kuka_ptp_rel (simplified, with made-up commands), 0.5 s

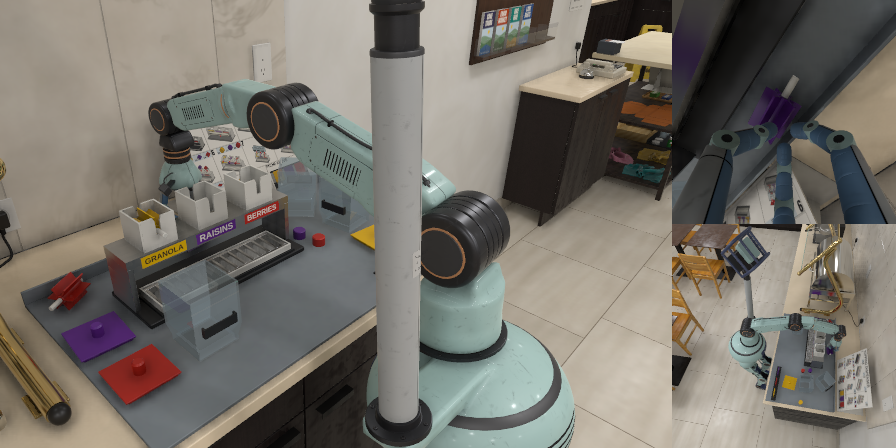R joints -5 61 42 -1 72 -3, 684 64 81, 0 0 -100, 99 14 0, 19, tips 0 -18 147, 15 9 146, -15 9 146. Torso joints 310. Base. Camera -364 634 698, 61 -63 -49, -72 -70 1

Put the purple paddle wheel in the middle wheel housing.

PTP_REL {A1 0.00, A2 1.19, A3 0.92, A4 -0.01, A5 -2.11, A6 0.02}
GRIP(19.4)
